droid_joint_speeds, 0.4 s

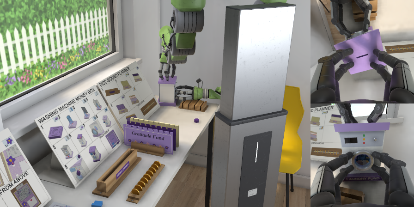R joints 4 22 2 25 132 -81 -20, 589 -9 66, 53 85 -1, 85 -53 0, 43, tips 19 -28 146, 18 30 147, -18 31 147, -18 -29 147. L joints -16 40 9 55 133 130 97, 624 43 162, 0 0 -100, -62 78 0, 44, tips 19 32 145, 18 -28 145, -18 -28 145, -18 28 145. Torso joints 780. Base. Camera -1208 865 812, 86 -35 -38, -38 -92 -1

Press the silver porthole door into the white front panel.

[0.08, -0.13, 0.09, 0.09, -0.06, -0.05, 0.09, 0.57, -0.001, -0.019, 0.000, 0.000, 0.018, -0.001, 0.000, 0.017, 0.000, 0.000, -0.020, 0.000, 0.00, 0.01, -0.01, -0.01, 0.01, -0.01, 0.00, 0.64, 0.000, 0.000, 0.000, 0.000, 0.000, 0.000, 0.000, 0.000, 0.000, 0.000, 0.000, 0.000, 0.000, 0.000, -0.001, -0.002]
